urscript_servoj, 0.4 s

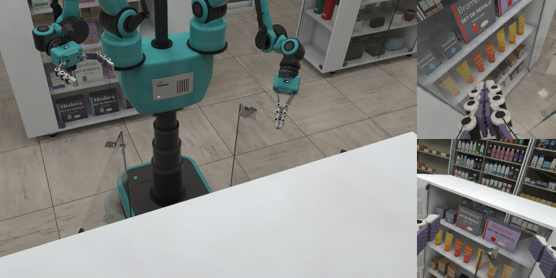R joints 64 15 161 86 88 89, 395 -346 1307, 91 40 -7, 41 -91 1, 116. L joints 17 33 155 44 63 115, 600 183 1131, 61 -46 -64, -61 -80 0, 0. Torso joints 348. Camera 1462 -495 1981, -68 33 -66, 41 91 5
servoj([1.1230, 0.2690, 2.8088, 1.5010, 1.5410, 1.5593]) # right
rq_move(0) # right
servoj([0.2908, 0.5704, 2.7004, 0.7676, 1.1029, 2.0090]) # left
rq_move(255) # left
set_torso([0.348])

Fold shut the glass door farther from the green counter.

servoj([1.1221, 0.2703, 2.8089, 1.5008, 1.5402, 1.5597]) # right
servoj([0.1778, 0.5860, 2.7059, 0.7157, 0.9858, 2.1358]) # left
